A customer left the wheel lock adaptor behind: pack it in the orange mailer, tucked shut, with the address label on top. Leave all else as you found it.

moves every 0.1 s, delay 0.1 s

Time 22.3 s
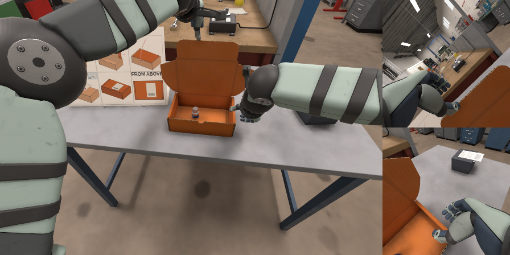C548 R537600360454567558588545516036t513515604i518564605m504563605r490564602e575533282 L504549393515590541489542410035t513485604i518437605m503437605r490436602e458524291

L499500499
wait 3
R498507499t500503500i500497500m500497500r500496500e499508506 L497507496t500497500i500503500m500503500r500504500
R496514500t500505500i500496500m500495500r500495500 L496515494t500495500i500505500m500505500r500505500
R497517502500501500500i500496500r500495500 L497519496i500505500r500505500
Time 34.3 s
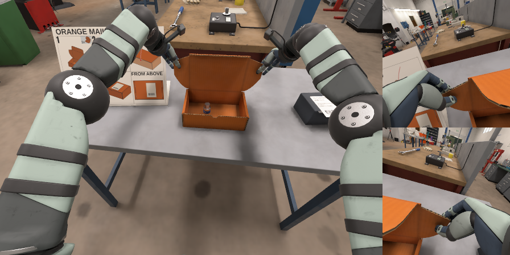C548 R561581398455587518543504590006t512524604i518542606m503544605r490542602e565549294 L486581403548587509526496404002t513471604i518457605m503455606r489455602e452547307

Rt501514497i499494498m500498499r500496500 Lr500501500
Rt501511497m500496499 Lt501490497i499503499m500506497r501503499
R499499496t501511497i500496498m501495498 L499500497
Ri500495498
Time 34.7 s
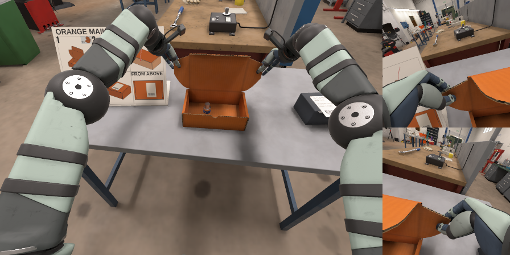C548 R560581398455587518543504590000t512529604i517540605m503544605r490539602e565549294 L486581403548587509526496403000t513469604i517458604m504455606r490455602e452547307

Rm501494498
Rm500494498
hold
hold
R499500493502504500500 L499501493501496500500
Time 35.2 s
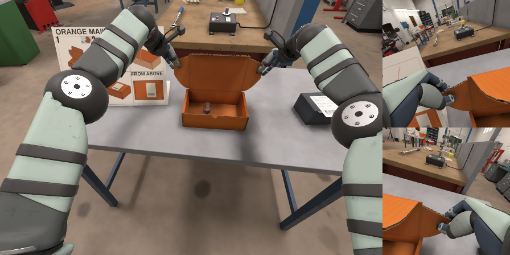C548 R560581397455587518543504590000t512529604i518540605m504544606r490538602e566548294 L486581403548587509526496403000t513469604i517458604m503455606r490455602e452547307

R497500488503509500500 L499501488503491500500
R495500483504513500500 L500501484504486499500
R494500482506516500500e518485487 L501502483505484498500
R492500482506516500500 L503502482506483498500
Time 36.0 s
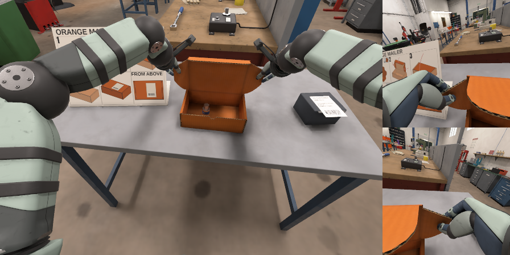C548 R558582387465581548575494565000t510530604i518540605m503545606r490538602e578535282 L487582392543580541563506423000t513468604i517457605m503456606r490456602e438541304

R486504486507514508500 L511505484505485490500i500506497r499500500
R486505488507514509500t505509497i499494497m501491495 L511506485505486489500e514499501
R485505489508514510500 L512506486506487489500m500502499e517495498
R484506490509513511500t505509497i499493497m501493497r499503501 L512507487507487489500i500506498m500501500e521493497
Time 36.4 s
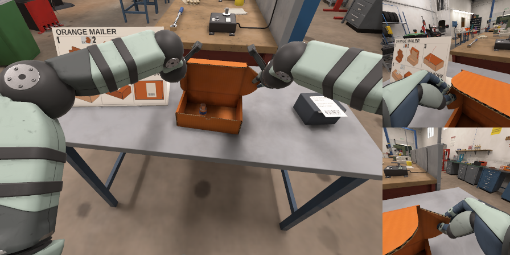C548 R553583381468570564588498547000t511530604i517540605m502545605r490536601e577534283 L491583386543570557579501439000t515468604i517455605m504458604r489456602e442540304

R483507491510512510500 L513508487508488489500e523493497
R485509491513510509500 L513510487510491490500t497492497r501501500e522497498
R487511491515507507500i499490496m502492496r498506503 L512513488513494491500e522501499
R491513495517504504500t501507498i499490496r498507504 L509516494516497493500e522503500
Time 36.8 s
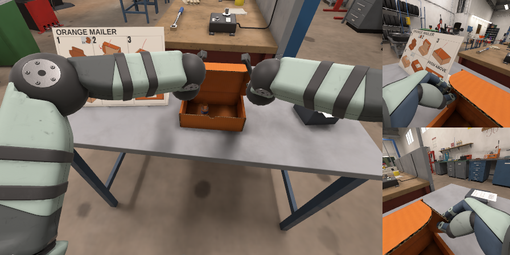C548 R548587378472554579595504531000t514531604i517544606m503543605r490535600e574537286 L495586382542553573588496452000t516468604i518454605m503456605r490457602e451538303

R495515501518502501500 L505518501517500496500t496493497e525506501
R497517506518501499500 L502519507517502498500e524512503
R499517508518501498500 L501518511517502499500e520520507
R500515509516500497500t499508497m500494497r499504502 L499517513516503499500e515524510
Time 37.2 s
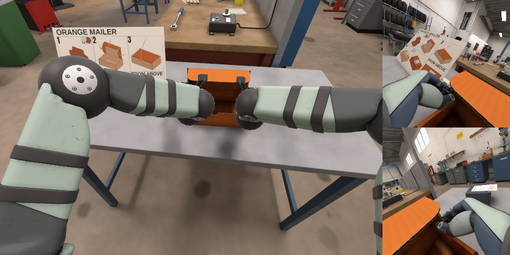C548 R547592379475531592596496528000t515531604i516544606m504543605r490537601e569545292 L495592383544531585588504453000t515468604i518455605m503457605r490457602e460542304

R501513509513500497500 L498515512514503500500t496492498i499508497
R501510507510500497500t498508497i500488495 L499511509510502501500
R501507505508500498500 L500508506507501501500
R500504502 L500504503504501500500
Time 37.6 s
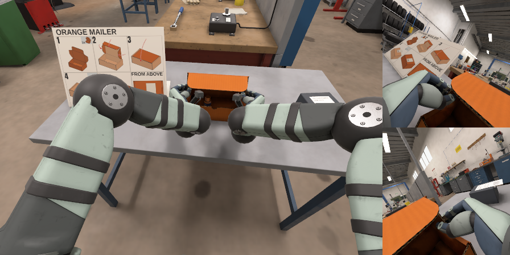C548 R549597382476516596596487526000t514531604i517544606m504542605r490537601e566552295 L495597388546515587587513452000t514468604i517455605m503457605r490457602e464550307

Li500509496
R499499500501499500500
hold
Lt497492497i499507497
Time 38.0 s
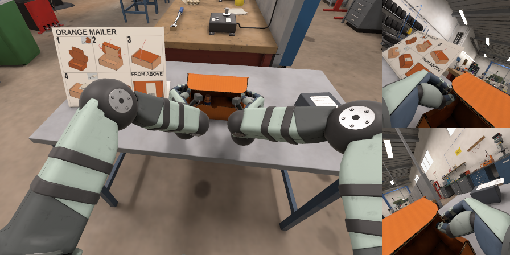C548 R549598383476513596596486526000t514530604i517543606m504542605r490537601e566553295 L495598388547513587586514452000t514468604i518456605m503457605r490457602e464550307

L501501499
Rt497508497i499488495r499505503 Le488509506
L501502499e475517511
L499502500t496493497i499509496e471520511
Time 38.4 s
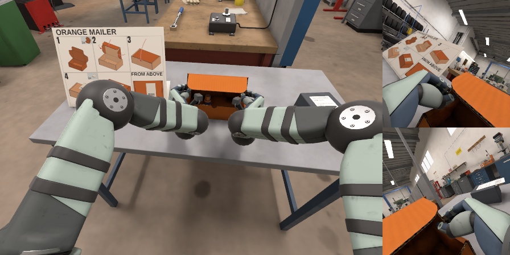C548 R549598383476513596596486526000t514530604i515543605m504542605r490537602e566553295 L495598388547513587586514452000t514468604i518455605m503457606r490457602e458554309

Le472520509
Le474520507
Le476519505
L500502499e478517503
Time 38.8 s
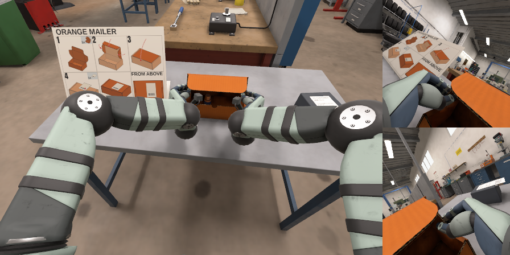C548 R549597383476513596596486526000t514530604i514543605m504542605r490537602e566552295 L495597388547512587586514452000t513468604i517456604m503457605r490457602e446562312

Le480515502
Rt496508498 Le482513501
Le484511500
Le487509499
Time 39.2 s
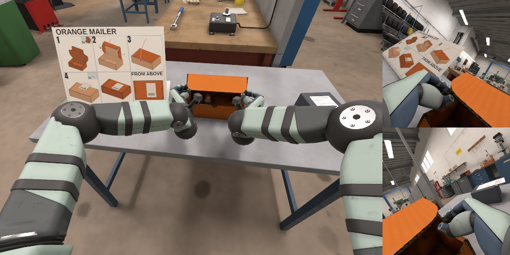C548 R549598383476513596596486526000t513530604i514543605m504542605r490537602e566553295 L495597388547512588587514452000t513469604i517456604m503457605r490457602e437569313

Lm500501500e489508499
Le490508499
Lt498494498i500505498e492507499
R501499498 Lt499498500i500502500m500501500
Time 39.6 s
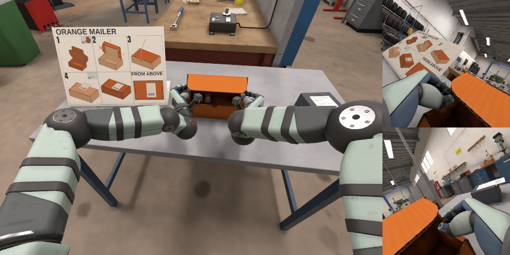C548 R549598383476513596596486526000t513530604i514543605m504542605r490537602e566553295 L495597388546512588587513452000t513469604i517456604m503457606r490457602e432572312

R503499498 L500502499t500501500i500499500m500500499
R504499498t496509497m500496498r499506502 L499501499m500499500r500499500
R504499498t498508497i503491496m500498499r501498498 L499501499t500501499i500499499r500498500
Rt499509497 L498500499i500498500m500498500
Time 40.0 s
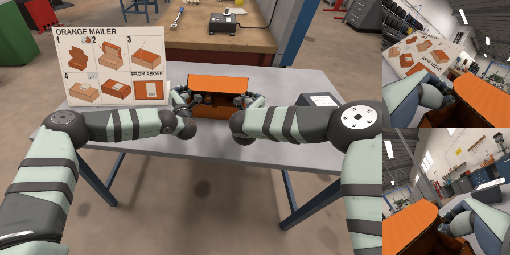C548 R550598383476513596596486526000t511528605i515541605m504540604r489541603e567552295 L495598388547513587586514452004t514472605i517455604m503456606r490456602e431572312

R502499497t499511496 L497501496500501501500t499502499i500496500m500496499r500496500
Rt499512496i499493497 L495503486500503504500t498506500i500492501m500491500r500492500
Ri498494498 L492505478501506507500t498510500i500489501m500487500r500487500
R501499498 L482501481502509509500t498513500i500487501m500486501r500485501
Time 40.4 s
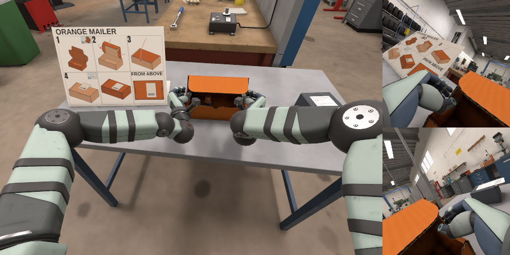C548 R550598383476513596596486526000t512528604i518541605m504540604r490539602e567552295 L493599383550515585583519448020t513480605i517447605m503448605r490448601e428569310

L472496489502510510500t498515499i501487500m500487500
Ri499492497m499500500 L469488497501510511500t500510499i501490500m500490500r500489500
L471482503500509512500t500502500e514438478
L478472507500509513500t501497501e518446476
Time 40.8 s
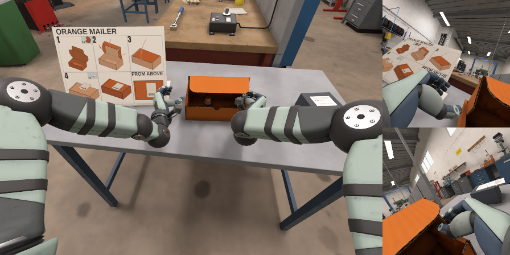C548 R551597383476513596596486526000t512528604i518541605m503540604r490539602e567552295 L481596381560522577570532436046t512492604i518434605m503434605r490434602e429542303

L488462508500510513500
L501461505500510514500
L512465502500509515500t500499500
L522471500500509514500
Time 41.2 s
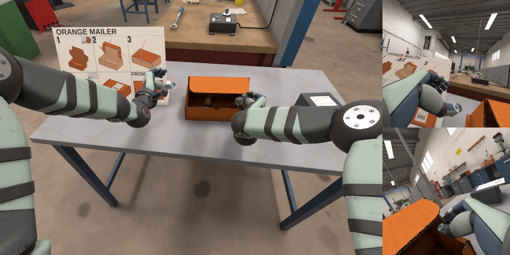C548 R551598383476513596596486526000t512528604i518541605m503540604r490539602e567552295 L480581383564536568552545427043t513489605i518433605m503433605r490432602e436525292

Rt499512496m501501500 L530477498499510514500
L535483497499510514500
Rt499511497i499493497m501499500 L537488497500510514500
L537494497500510514500
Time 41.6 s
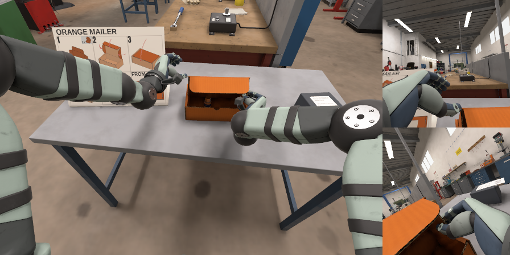C548 R550598383476513596596486526000t512528604i518541605m504541604r490539602e567552295 L494574382565550557530553420043t513488605i518433605m503433605r490432602e444520287

L535499497500510514500
L534505498500510513500
L533509499499509513500
L529510499499508512500
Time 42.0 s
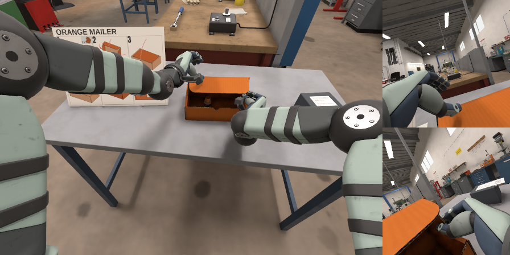C548 R550598383476513596596486526000t512528605i519540605m504540604r490539602e567552295 L510576382561564548506556417043t513488605i518433605m503433605r490432602e454521288

L525509499500507510500
L519507499500506508500
L515506498500505506500
Rt500512496 L508504499500503504500
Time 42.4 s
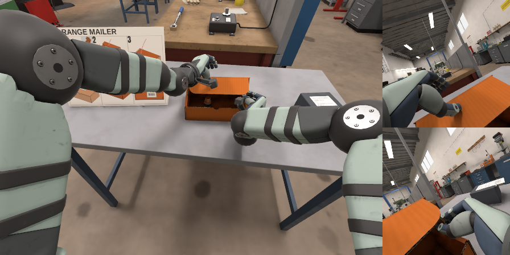C548 R550598383476513596596486526000t512528605i519540605m504540604r490539602e567552295 L518580382556572542491555417042t513488605i518433605m503433605r490432602e460523289

hold
L500500499
L500500499
hold
Lt499501500
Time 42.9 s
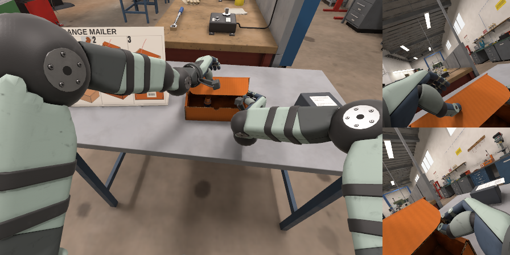C548 R550598383476513596596486526000t513528605i519540605m504540604r490539602e567552295 L519580381555572541489555417043t513488605i518433605m503433605r490432602e460523289

R499499499
R499499500
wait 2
Rt500510497i498495498 L500501498500499500500
R500499498t500504499i499498499 L500503497500498500500
